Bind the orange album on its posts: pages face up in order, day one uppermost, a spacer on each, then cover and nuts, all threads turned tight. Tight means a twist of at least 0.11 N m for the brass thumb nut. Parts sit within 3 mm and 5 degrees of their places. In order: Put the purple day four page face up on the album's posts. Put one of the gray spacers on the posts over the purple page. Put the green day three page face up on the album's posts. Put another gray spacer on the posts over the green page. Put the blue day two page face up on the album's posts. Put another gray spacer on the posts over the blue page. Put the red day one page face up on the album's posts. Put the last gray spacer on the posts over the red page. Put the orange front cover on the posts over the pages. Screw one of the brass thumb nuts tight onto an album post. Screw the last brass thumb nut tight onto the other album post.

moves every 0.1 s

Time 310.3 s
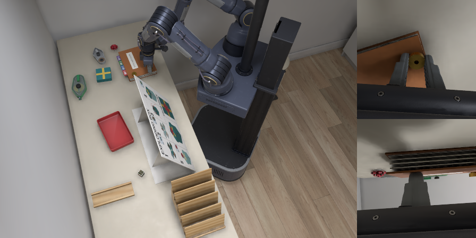C558 R451839575422549462544500410000e515735584 L462840539500600500489500401023e486719498

L501499500500556500500
L501499500500555500500
L501499500500556500500
L501499501500556500500
L501499501500555500500
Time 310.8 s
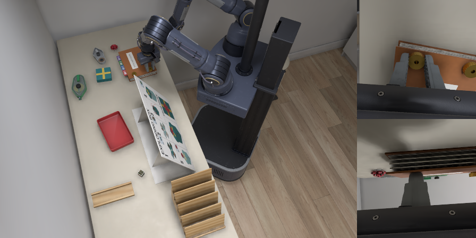C558 R451839575422549462544500410000e515735584 L462840539500600500408500461023e481724490

L501499501500556500500
L501499500500557500500
L501499500500557500500e490513485
L501499500500557500500
L501499500500556500500
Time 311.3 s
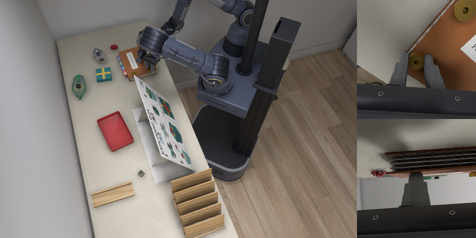C558 R451839575422549462544500410000e515735584 L462840539500600500423500563023e476729482

L501499500500556500500
L501499500500556500500
L501499500500556500500
L501499500500556500500
L501499500500557500500e493514489
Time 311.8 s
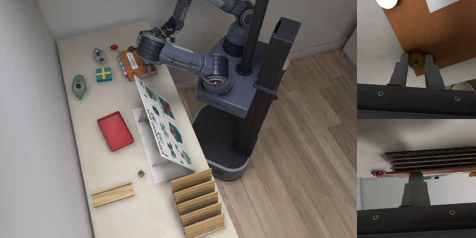C558 R451839575422549462544500410000e515735584 L462840539500600500518500598023e473735477

L501499500500556500500
L501499500500557500500
L501499500500551500500
L501499500500532500500
L501499501500512500500
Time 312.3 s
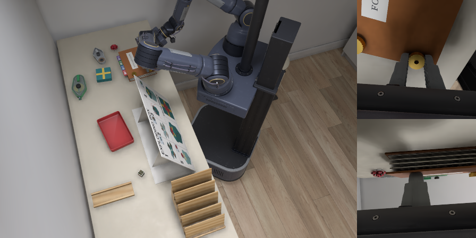C558 R451839575422549462544500410000e515735584 L462840539500600500585500553023e471740473

hold
hold
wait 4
L502499501
hold
hold
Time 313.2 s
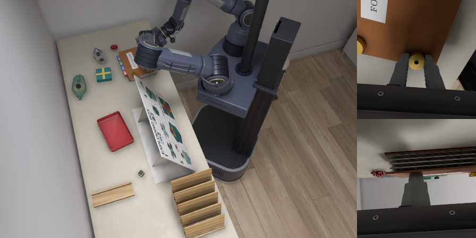C558 R451839575422549462544500410000e515735584 L462840539500600500585500553023e471740473

L502499501500496500510
L502499501500489500508
L502499501500471500500e501497502
L502499501500453500500
L502499501500445500500
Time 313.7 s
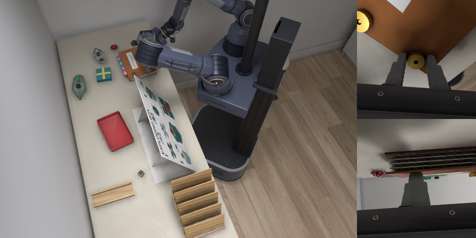C558 R451839575422549462544500410000e515735584 L462840539500600500547500588031e472738475

L501499500500443500500
L500499500500443500500
L501499500500443500500e505491508
L501499500500444500500
L501500500500443500500
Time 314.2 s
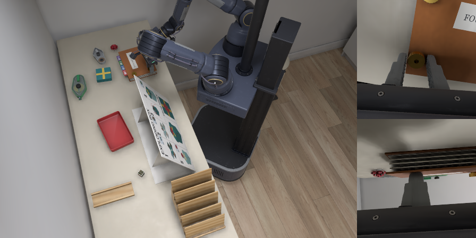C558 R451839575422549462544500410000e515735584 L462840539500600500444500583031e475732480

L500500501500444500500
L501499500499443500500
L501499500499444500500e506491512
L501499500500445500500
L500499500500443500500
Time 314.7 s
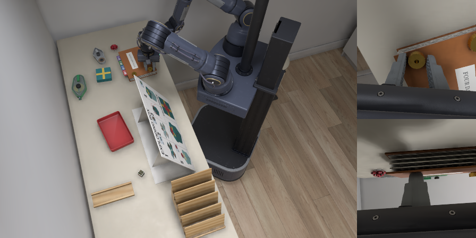C558 R451839575422549462544500410000e515735584 L462840539500600500401500490031e479726486

L501499500500444500500
L501500500500445500500
L501500499500445500500e506494511
L500499500500444500500
L501499500500443500500
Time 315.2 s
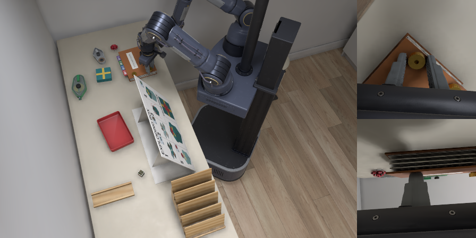C558 R451839575422549462544500410000e515735584 L462840539500600500460500408031e483722493

L501499500500443500500
L501500500500443500500
L501500500500444500500
L501499500500444500500
L501499499500444500500e508496514
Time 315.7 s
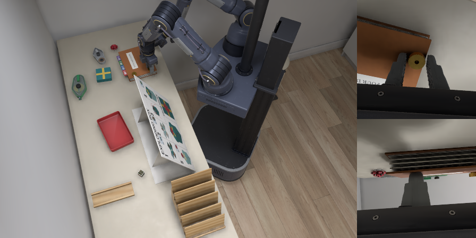C558 R451839575422549462544500410000e515735584 L462840539500600500562500422031e489717503

L501499500500444500500
L501500500500444500500
L501499500500448500500
L501499500500467500500
L501500500500489500500
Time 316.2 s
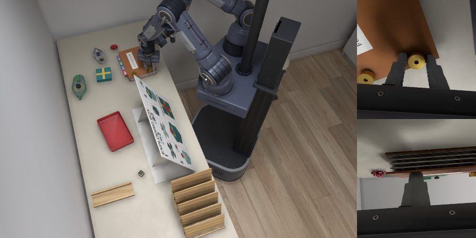C558 R451839575422549462544500410000e515735584 L462840539500600500600500492031e494715510

hold
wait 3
L501499499
hold
L501500499
hold
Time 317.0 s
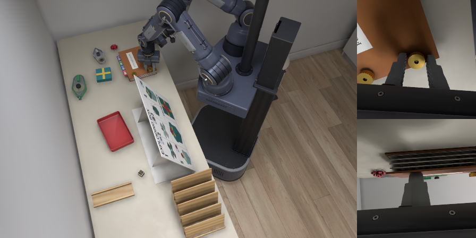C558 R451839575422549462544500410000e515735584 L462840539500600500600500492031e494716510

hold
hold
L501499500500503500493
L501499500500511500500
L501499500500529500500
L501500500500547500500
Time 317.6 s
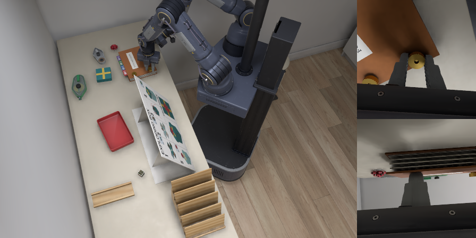C558 R451839575422549462544500410000e515735584 L462840539500600500596500471024e492716509

L501500500500555500493e487506481
L501500500500555500500
L501499500500555500500
L501499500500556500500
L501499500500556500500
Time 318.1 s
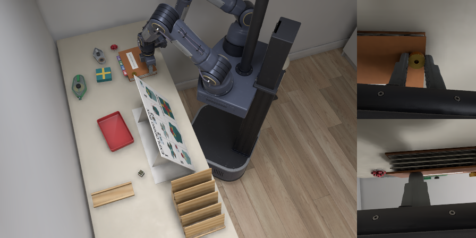C558 R451839575422549462544500410000e515735584 L462840539500600500521500402024e487719499

L501499500500556500500
L501499500500556500500
L501499500500556500500e489510483
L501499500500556500500
L501499500500556500500
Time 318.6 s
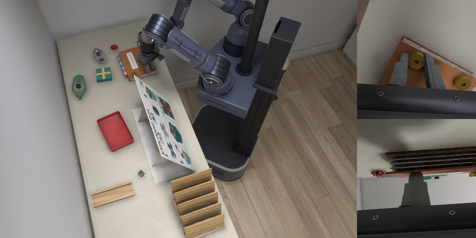C558 R451839575422549462544500410000e515735584 L462840539500600500424500435024e481723491

L501499500500555500500
L501499500500557500500
L501499500500557500500
L501499500500557500500
L501499500500557500500e491513486
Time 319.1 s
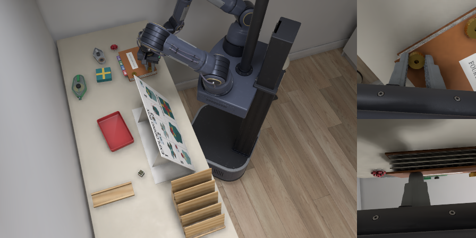C558 R451839575422549462544500410000e515735584 L462840539500600500406500535024e477728484

L501499500500556500500
L501499500500556500500
L501499500500557500500
L501499500500557500500
L501499500500557500500
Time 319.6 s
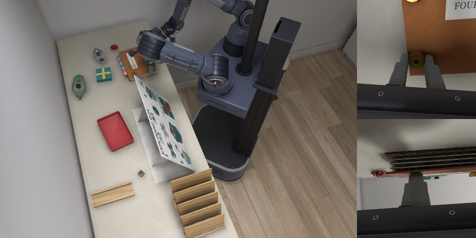C558 R451839575422549462544500410000e515735584 L462840539500600500486500599024e474734478

L501499500500556500500e493513489
L501499500500557500500
L501499500501556500500
L501499501501552500500
L501499501500532500500
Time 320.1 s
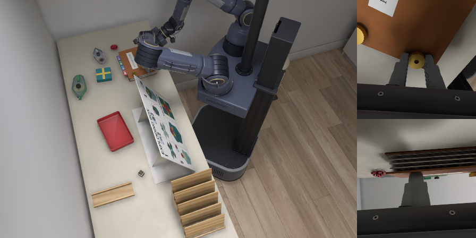C558 R451839575422549462544500410000e515735584 L462840539500600500579500561024e471740473

hold
hold
hold
L501499501500496500510
L501499501500489500507
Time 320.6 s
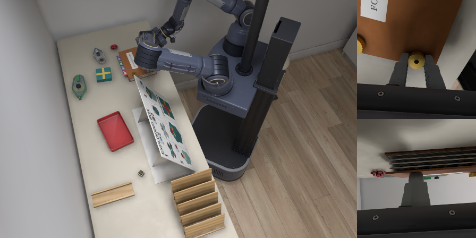C558 R451839575422549462544500410000e515735584 L462840539500600500583500555024e471741473

L501499501500470500500e501498502
L501499501500452500500
L501499501500443500500
L501499500500443500500
L501499500500443500500
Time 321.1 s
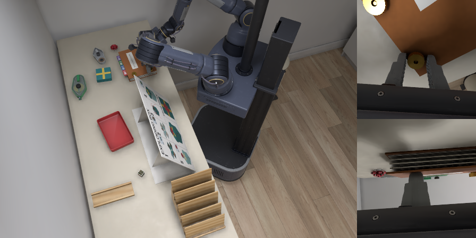C558 R451839575422549462544500410000e515735584 L462840539500600500514500599031e473736476

L501500500500443500500
L501500500500443500500e505491510
L501499500499441500500
L501499500499443500500
L501499501500444500500
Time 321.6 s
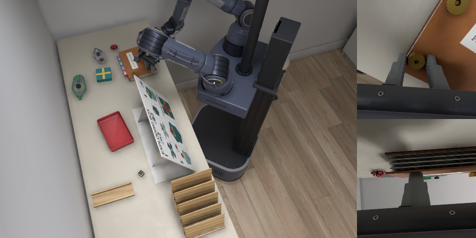C558 R451839575422549462544500410000e515735584 L462840539500600500418500558031e476730482

L501500500500443500500e505492510
L501500500500442500500
L501499500500443500500
L501499500500443500500
L501499500500443500500
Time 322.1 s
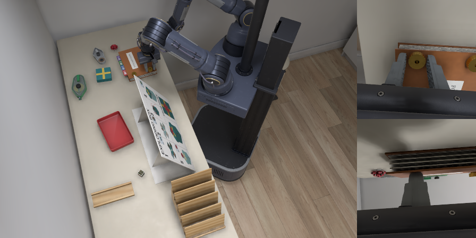C558 R451839575422549462544500410000e515735584 L462840539500600500411500455031e480724489

L500499500500442500500
L500499500500442500500e507494512
L501499500500443500500
L501500499500444500500
L501500500500443500500
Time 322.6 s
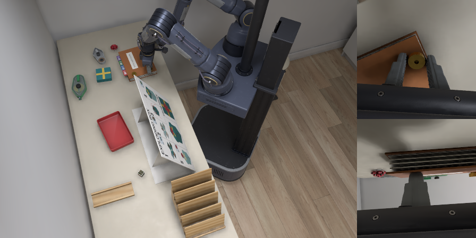C558 R451839575422549462544500410000e515735584 L462840539500600500500500400031e485720497

L501499500500442500500
L501499500500442500500
L501500499500444500500
L501500500500443500500e508497515
L502499500500443500500
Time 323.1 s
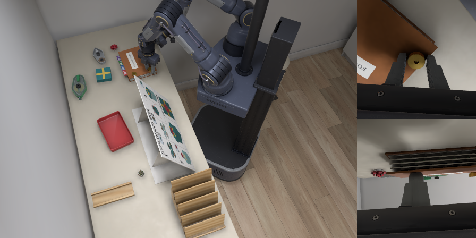C558 R451839575422549462544500410000e515735584 L462841539500600500589500455031e491717506

L501499500500444500500
L501499500500442500500
L501499500500443500500
L502500499500444500500e516500529
L501500499499448500500e522502538
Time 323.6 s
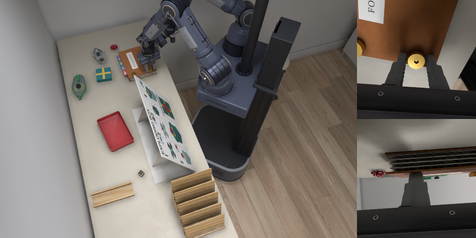C558 R451839575422549462544500410000e515735584 L462840539500600500581500559031e498715518

L500499501500468500500
Le506502510
L501500499500499500500
hold
L501499500500501500493
